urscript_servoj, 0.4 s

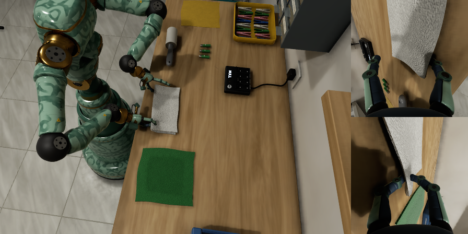R joints 64 76 -109 135 -23 -56 105, 354 -210 24, 86 10 -50, 50 2 87, 3, tips 0 -9 95, 0 4 95. L joints 82 12 -110 121 -152 94 -63, 348 -44 34, 68 -5 -73, -73 -2 -68, 73, tips 0 34 99, 0 -49 97. Torso joints 375. Camera 497 -662 920, -6 48 -87, 99 13 0
servoj([1.1171, 1.3321, -1.8982, 2.3610, -0.4049, -0.9725, 1.8352]) # right
rq_move(247) # right
set_thumb([0.000, -0.009, 0.095]) # right
set_index([0.000, 0.004, 0.095]) # right
servoj([1.4332, 0.2045, -1.9140, 2.1069, -2.6591, 1.6363, -1.1011]) # left
rq_move(33) # left
set_thumb([0.000, 0.034, 0.099]) # left
set_index([0.000, -0.049, 0.097]) # left
set_torso([0.375])

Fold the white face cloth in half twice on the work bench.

servoj([1.1406, 1.2289, -1.9184, 2.4076, -0.3624, -1.2458, 1.5602]) # right
rq_move(255) # right
set_thumb([0.000, 0.004, 0.089]) # right
set_index([0.000, -0.013, 0.085]) # right
servoj([1.4804, 0.1849, -1.9294, 2.1943, -2.5718, 1.6641, -1.0226]) # left
rq_move(0) # left
set_thumb([0.000, 0.074, 0.079]) # left
set_index([0.000, -0.050, 0.096]) # left
set_torso([0.374])
